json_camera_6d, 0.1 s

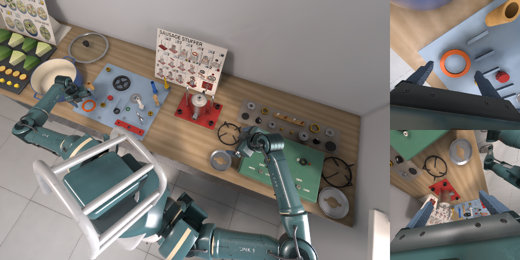R 176 45 794, -29 2 96, -61 76 -20, 110. L -662 -166 1152, -2 36 93, 92 -37 16, 98. Base. Camera 1081, 2 -36 -93
{"right": {"position": [0.176, 0.045, 0.794], "rotation": [0.736, 0.644, 0.206, -0.613, 0.765, -0.200], "gripper": 0.110}, "left": {"position": [-0.662, -0.166, 1.152], "rotation": [-0.399, -0.859, 0.321, 0.917, -0.367, 0.157], "gripper": 0.098}, "base": [0.000, 0.000, 0.000]}

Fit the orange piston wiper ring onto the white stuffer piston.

{"right": {"position": [0.176, 0.045, 0.794], "rotation": [0.737, 0.644, 0.206, -0.613, 0.765, -0.200], "gripper": 0.110}, "left": {"position": [-0.660, -0.158, 1.171], "rotation": [-0.399, -0.862, 0.314, 0.917, -0.366, 0.159], "gripper": 0.098}, "base": [0.000, 0.000, 0.000]}
